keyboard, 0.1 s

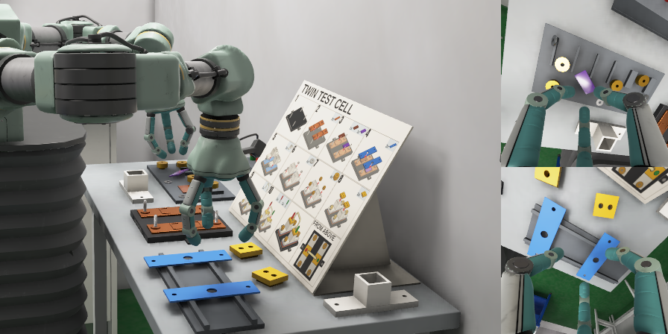R -36 435 1210, -1 100 0, 32 0 -95, 72, tips 0 -44 147, 38 22 146, -38 22 146. L -158 467 1819, 19 98 -3, 92 -18 -35, 34, tips 0 25 147, 22 -13 147, -22 -13 147. Base. Camera 535, 1 27 96, 100 -4 0

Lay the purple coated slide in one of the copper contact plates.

L> d1 f10 k1 l1
